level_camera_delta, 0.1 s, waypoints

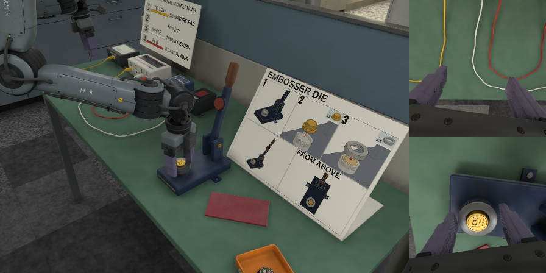R -67 599 741, 0 100 0, 55 0 83, 67. L -451 460 1292, 10 99 -2, 54 -7 -84, 94. Base. Camera 655, 0 56 83, 100 0 0

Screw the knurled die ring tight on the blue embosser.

R500500500500461500500 L500500500 B500500500
